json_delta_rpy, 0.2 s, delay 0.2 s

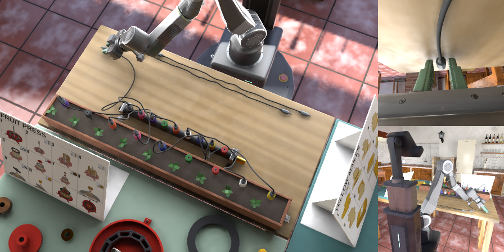R 345 -512 17, -3 -70 -71, 100 -5 0, 24. Base. Camera 1107 189 1519, -34 -16 -92, -36 93 -3

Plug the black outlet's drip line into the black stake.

{"arm": {"position": {"x": 0.5, "y": -0.2, "z": 3.7}, "rotation": {"roll": 1.0, "pitch": -0.4, "yaw": -0.7}, "grip": 0.00}}
